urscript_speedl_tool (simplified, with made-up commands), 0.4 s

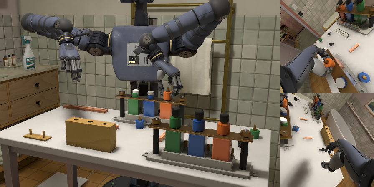R -260 234 1230, 0 100 -1, 39 0 -92, 39, tips 15 20 124, 24 73 125, 6 74 126, -10 41 66, -22 39 60. L 110 292 1204, 0 100 0, -84 0 54, 28, tips 15 -25 124, 23 -69 125, 6 -68 124, -10 -40 64, -21 -40 58. Base. Camera 1277, 0 24 97, 100 0 0

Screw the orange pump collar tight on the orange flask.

right: speedl(in_tool([0.000, 0.000, 0.000, 0.00, 0.00, 0.00]), a=5)
right: rq_move(152)
right: set_thumb([0.000, 0.000, 0.000])
right: set_index([0.000, 0.000, 0.000])
right: set_middle([0.000, 0.000, 0.000])
right: set_ring([0.000, 0.000, 0.000])
right: set_little([0.000, 0.000, 0.000])
left: speedl(in_tool([0.000, -0.001, 0.001, -0.01, -0.01, 0.68]), a=5)
left: rq_move(223)
left: set_thumb([0.001, -0.011, -0.002])
left: set_index([0.000, 0.009, -0.001])
left: set_middle([0.001, 0.008, -0.001])
left: set_ring([0.000, 0.000, -0.009])
left: set_little([-0.001, 0.000, -0.006])
set_base([0.000, 0.000, 0.000])
